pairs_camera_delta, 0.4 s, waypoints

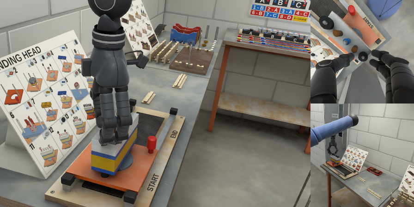R -104 50 639, -10 89 44, 44 44 -79, 45, tips 0 -34 177, 15 34 178, -15 33 178. Base. Camera 521, 10 -89 -44

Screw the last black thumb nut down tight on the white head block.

position x=+1 y=-17 z=-8 rotation rx=+0.0 ry=-0.1 rz=+0.0 grip=+1 thumb thumb_x=+0 thumb_y=+0 thumb_z=+0 index index_x=+0 index_y=-1 index_z=+0 middle middle_x=+0 middle_y=+1 middle_z=+0 | base forward=+0 left=+0 turn_left=+0.0
